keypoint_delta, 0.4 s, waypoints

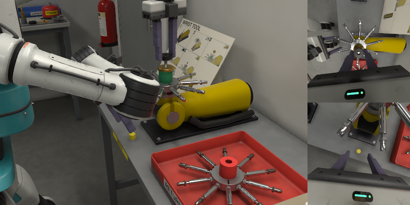R -107 514 908, 34 91 22, 54 0 -84, 72. L 28 309 971, 1 100 0, 83 0 55, 40. Camera 581, -1 44 90, 100 3 0

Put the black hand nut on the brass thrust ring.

R500500500 L500512500468499478532499521
